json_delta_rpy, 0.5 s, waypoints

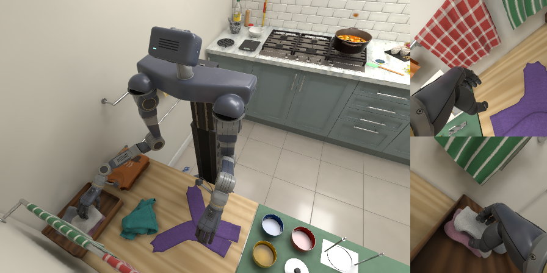R 562 -360 848, 46 0 -89, 89 0 46, 53, tips 15 12 125, 21 79 127, 4 82 126, -14 82 123, -29 82 111. L 429 252 1002, 18 -2 -98, -98 8 -18, 47, tips 15 -16 125, 21 -78 125, 4 -78 125, -13 -78 122, -28 -80 109. Base. Camera 650 420 1899, -58 -33 -75, -44 90 -6

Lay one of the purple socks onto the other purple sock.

{"right": {"position": {"x": -1.6, "y": 1.3, "z": 2.7}, "rotation": {"roll": 0.0, "pitch": 2.6, "yaw": 0.0}, "grip": 0.70, "thumb": {"thumb_x": -0.3, "thumb_y": -6.6, "thumb_z": -0.5}, "index": {"index_x": 0.6, "index_y": 8.5, "index_z": -1.6}, "middle": {"middle_x": 0.0, "middle_y": 6.0, "middle_z": -1.0}, "ring": {"ring_x": 2.0, "ring_y": 6.0, "ring_z": -2.0}, "little": {"little_x": 2.0, "little_y": 8.0, "little_z": -2.0}}, "left": {"position": {"x": 0.1, "y": -0.1, "z": 0.0}, "thumb": {"thumb_x": 0.0, "thumb_y": 0.7, "thumb_z": -0.2}, "index": {"index_x": 0.0, "index_y": -0.4, "index_z": -0.2}, "middle": {"middle_x": 0.0, "middle_y": -0.1, "middle_z": 0.0}, "ring": {"ring_x": 0.4, "ring_y": 0.6, "ring_z": -0.6}, "little": {"little_x": -0.6, "little_y": 0.6, "little_z": 0.4}}}
